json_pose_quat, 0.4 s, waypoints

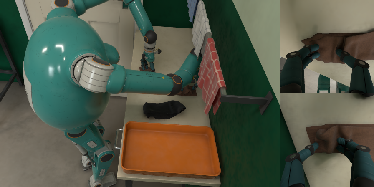R 575 -119 800, 0 1 -100, -88 48 0, 47, tips 0 -32 144, 12 33 145, -12 33 146. L 429 102 800, 0 -1 -100, 4 -100 1, 43, tips 0 32 144, 12 -29 146, -12 -28 146. Base. Camera -131 -856 1760, 33 61 -72, 90 -44 4
{"right": {"position": [0.575, -0.119, 0.800], "rotation": [0.001, -0.509, 0.861, 0.003], "gripper": 0.047, "thumb": [0.000, -0.032, 0.144], "index": [0.012, 0.033, 0.145], "middle": [-0.012, 0.033, 0.146]}, "left": {"position": [0.429, 0.102, 0.800], "rotation": [0.003, 1.000, 0.021, 0.002], "gripper": 0.043, "thumb": [0.000, 0.032, 0.144], "index": [0.012, -0.029, 0.146], "middle": [-0.012, -0.028, 0.146]}, "base": [0.000, 0.000, 0.000]}

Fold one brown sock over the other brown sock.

{"right": {"position": [0.580, -0.123, 0.799], "rotation": [0.001, -0.509, 0.861, 0.002], "gripper": 0.013, "thumb": [0.000, -0.016, 0.143], "index": [0.012, 0.016, 0.144], "middle": [-0.012, 0.016, 0.144]}, "left": {"position": [0.430, 0.106, 0.800], "gripper": 0.014, "thumb": [0.000, 0.018, 0.142], "index": [0.012, -0.016, 0.144], "middle": [-0.012, -0.014, 0.143]}}
